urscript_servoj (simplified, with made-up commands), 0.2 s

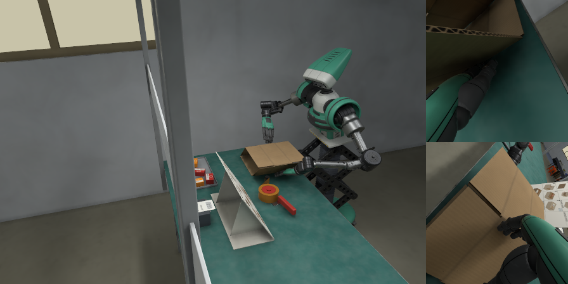R joints 58 37 -49 119 74 -77 -27, 429 -9 133, 18 2 -98, 2 100 2, 96, tips 15 -12 123, 21 106 124, 4 107 125, -12 107 121, -28 104 102. L joints -8 54 10 111 87 -71 -65, 399 317 -16, 9 0 -100, -33 94 -3, 30, tips 55 -104 75, 27 -144 96, 4 -153 102, -18 -145 98, -39 -120 89. Torso joints 221. Base. Camera 1067 1690 1021, -14 -88 -45, -98 18 -5
right: servoj([1.0196, 0.6395, -0.8467, 2.0737, 1.2894, -1.3472, -0.4626])
right: rq_move(0)
right: set_thumb([0.015, -0.012, 0.123])
right: set_index([0.021, 0.106, 0.124])
right: set_middle([0.004, 0.107, 0.125])
right: set_ring([-0.012, 0.107, 0.121])
right: set_little([-0.028, 0.104, 0.102])
left: servoj([-0.1345, 0.9497, 0.1785, 1.9393, 1.5249, -1.2435, -1.1403])
left: rq_move(175)
left: set_thumb([0.055, -0.104, 0.075])
left: set_index([0.027, -0.144, 0.096])
left: set_middle([0.004, -0.153, 0.102])
left: set_ring([-0.018, -0.145, 0.098])
left: set_little([-0.039, -0.120, 0.089])
set_torso([0.221])
set_base([0.000, 0.000, 0.0000])

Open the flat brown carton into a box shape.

right: servoj([1.0220, 0.6963, -0.7944, 2.0932, 1.3554, -1.3688, -0.4899])
right: set_index([0.020, 0.104, 0.124])
right: set_middle([0.004, 0.106, 0.125])
left: servoj([-0.1294, 0.9564, 0.1681, 1.9426, 1.5139, -1.2460, -1.1322])
left: rq_move(180)
left: set_index([0.027, -0.145, 0.095])
left: set_middle([0.007, -0.150, 0.106])
